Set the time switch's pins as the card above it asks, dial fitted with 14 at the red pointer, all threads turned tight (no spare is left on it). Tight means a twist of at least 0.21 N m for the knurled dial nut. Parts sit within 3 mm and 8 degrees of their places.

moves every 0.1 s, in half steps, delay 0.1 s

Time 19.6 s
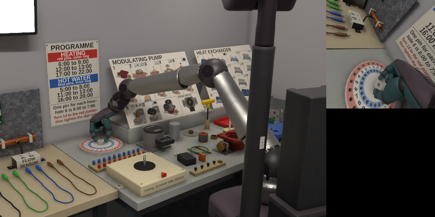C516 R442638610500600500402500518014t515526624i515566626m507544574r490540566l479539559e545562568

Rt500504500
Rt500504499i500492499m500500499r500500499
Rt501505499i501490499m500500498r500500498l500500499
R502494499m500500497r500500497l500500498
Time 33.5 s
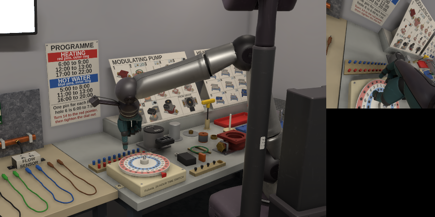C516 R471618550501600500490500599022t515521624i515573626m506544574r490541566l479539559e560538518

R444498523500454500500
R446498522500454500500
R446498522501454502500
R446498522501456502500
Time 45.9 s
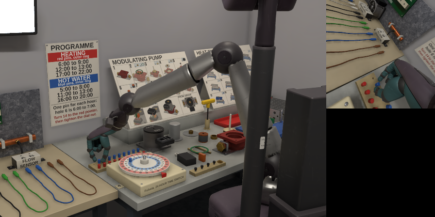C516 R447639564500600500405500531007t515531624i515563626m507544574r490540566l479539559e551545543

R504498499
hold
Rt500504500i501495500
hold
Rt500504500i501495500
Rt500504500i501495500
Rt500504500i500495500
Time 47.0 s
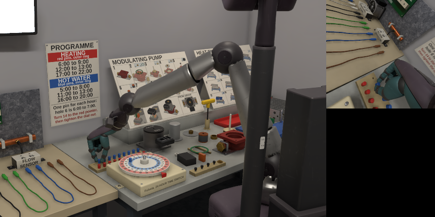C516 R447639564500600500405500531000t515535625i516556626m507544574r490540566l479539559e551545543

R502476499t501511496m500500497r500500497
R503452497500498500500m500500497r500500497l501501498
R507426495500492500500m500500497l500500498
R523412483500486500500m500500497r500500497l500500498
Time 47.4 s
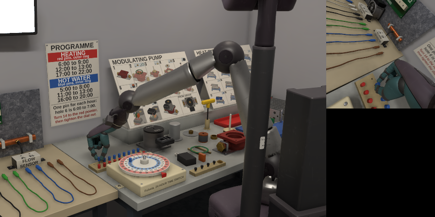C516 R447636564500600500405500530000t515536624i516556625m507544569r490540562l479540556e552544543

R550412462500484500500m500500497l500500498
R578432441500484500500m500500497r500501497l500501498
R598460425500484500500
R605486420500484500500m500500497l500501498
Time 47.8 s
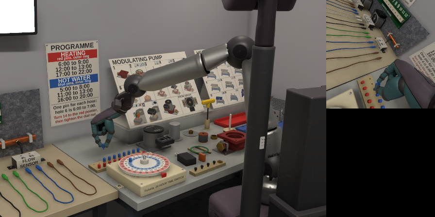C516 R454622559500600500403500522000t515536624i516556625m507544566r490540558l479540553e563539540

R604502419500482500500
R591516430500484500500m500501498r500501499l500501499
R570530446500484500500
R544536469499486498500
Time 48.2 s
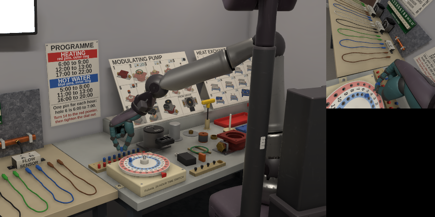C516 R471621545499600500401499513000t515536624i516556625m507544563r490541557l478541551e579535528

R520530486r499502499
R507518495
hold
hold
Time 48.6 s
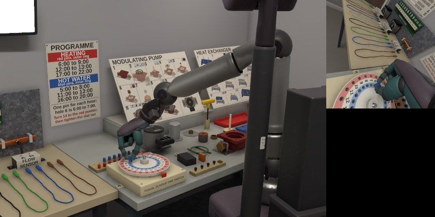C516 R476626541500600500400500506000t515536624i516556625m507545562r490543556l478542551e581534526

hold
R503498501
hold
R501500502
R501502502
R501504502
R503504501
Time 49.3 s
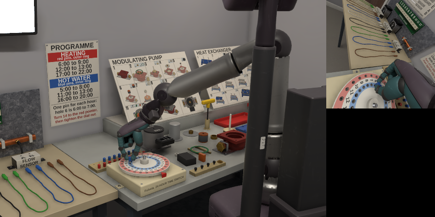C516 R476627542500600500400500506000t515536624i516556625m507545562r490543556l478542551e580534527

R504504499
R502504499
R502504499
R502506499
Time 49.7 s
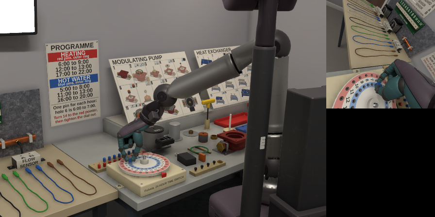C516 R476627542500600500400500507000t515536624i516556625m507545562r490543556l478542551e580534527

R502506499
hold
hold
hold
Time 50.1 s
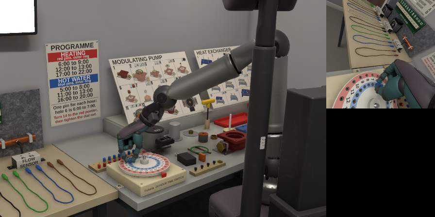C516 R476629542500600500400500507000t515536624i516556625m507545562r490543556l478542551e580534528

Rt501508498i501492498
Rt500503499i500497499
Rt500499500i500501500
Rt500497500i500503500
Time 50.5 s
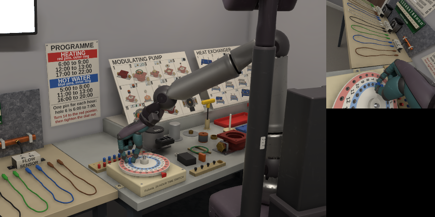C516 R476629542500600500400500507000t515536624i516556626m507545562r490543556l478542551e580534528

Rt500497500
hold
Rt500499500i499503500m500499503r500498502l500499502
Rm500499504r500499504l501498503
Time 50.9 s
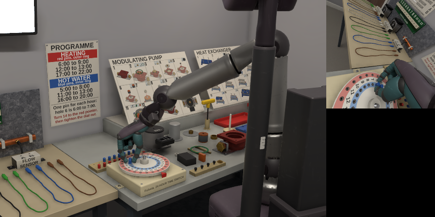C516 R476629542500600500400500507005t515532624i516559625m507545562r490543556l478542551e579534528

R504498500m500497506r501497505l501498505
R504484500t500499501i500501500m499500507r500499506
R501470502i500501500m499501505
R484456519501506502500m500500503r500501503l500500502
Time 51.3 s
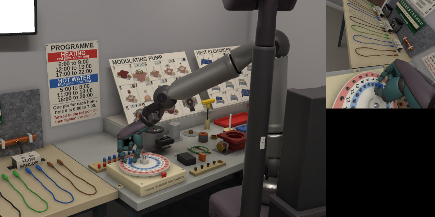C516 R476628542500600500400500506005t515532624i515562626m507542569r490540562l479539556e580534527

R463454539501512502500m500500502r500500502
R439468565500518500500m500500502r500500502l500500502
R422484582500518500500
R411500595500520500500m500500502r500500501
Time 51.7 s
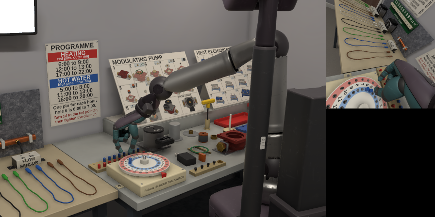C516 R471621547500600500401500512007t515531625i515563626m506543573r490540565l478539558e578535529

R411512595501520502500m500500501l501500501
R426540581501520502500
R446570561501518502500
R470584535501518502500
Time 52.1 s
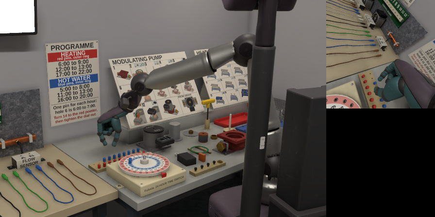C516 R455623563500600500403500523007t515531625i515563626m506543574r490540566l479539559e564540541

R486578514501518502500
R498554501
R501534497
R504514499
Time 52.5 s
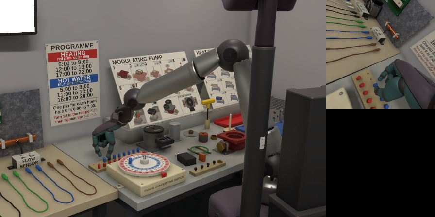C516 R451637567500600500406500533007t515531625i515563626m506543574r490540566l479539559e555543543

hold
R504500499
hold
hold
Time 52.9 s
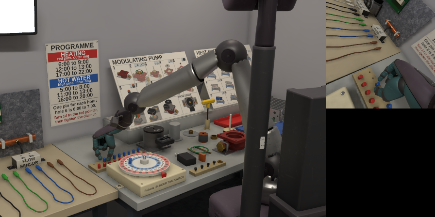C516 R451639567499600500406499534007t515531625i515563626m506543574r490540566l479539559e554544543

Rt500506500i500495500
hold
Rt500506500i500494500
Rt500506500i501494500
Rt501504498i501496498
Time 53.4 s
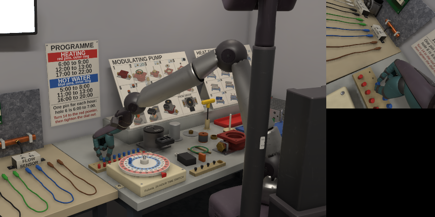C516 R451639567499600500406499534000t515536625i516558626m506543574r490540566l479539559e554544543

Rt501508497i501492497m500500498r500500498l500500498
Rt501513495i502488495m500500497r500500497
Rt501512496i502489496m500500497r500500497l501500497
R502492499t501512496i502488496m500500497r500500497
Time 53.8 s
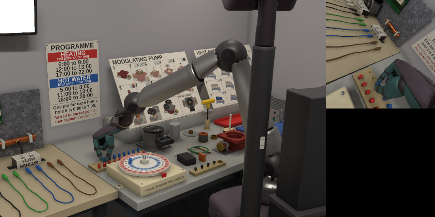C516 R451639567499600500406499534000t515537624i516557626m506543572r490540564l479539558e554544543

R502480499m500500497r500500497l501501498
R502458499502496499500m500500497r500500497l500500498
R503436497502486499500
R512420487500476500500m500500497r500500497l500500498
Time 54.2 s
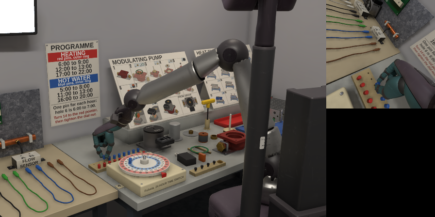C516 R451635567500600500405500533000t515537624i516557626m506544568r490540561l479540555e555543543

R528414472500470500500
R548426450500470500500m500500497r500501497l500501498
R563450429500470500500
R574476417500470500500m500501497l500501498
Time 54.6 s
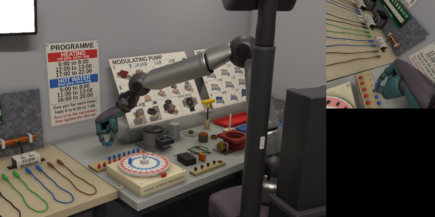C516 R456621562500600501401499517000t515537624i516557626m507544565r490541557l479540552e564540543

R579492413499468498500r499501499
R579500413499468498500
R576506416499470498500
R565518427500470500500t502512496r500502499l500501500
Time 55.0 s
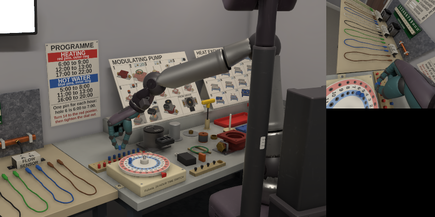C516 R469620548500600501400500498000t515537624i516557626m507545563r490542556l478541551e576536535

R547530448498470501500
R529534470497474499500
R515526488
R507516495
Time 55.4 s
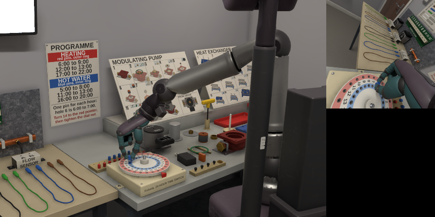C516 R476624539500600501401500483000t515537624i516557626m507545563r490543556l478542551e581535530

hold
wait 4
R503500501
R503502501
R503504501
